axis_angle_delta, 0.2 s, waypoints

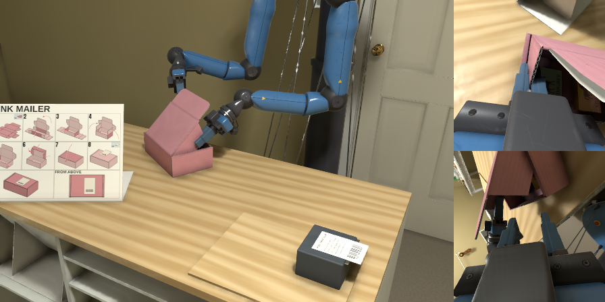R 477 -172 157, 26 75 -61, -25 -55 -79, 36. L 542 93 105, 84 2 -55, 4 -100 2, 6. Base. Camera 1146 1325 737, -45 -78 -44, -87 50 0

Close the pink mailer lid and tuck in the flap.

right position: 2.6 2.0 5.1; rotation: 0.77 0.63 0.10 46.9
left position: 0.0 0.0 0.0; rotation: 0.29 0.92 0.26 0.7; gripper: 0.0
base: 0.0 0.0 0.0
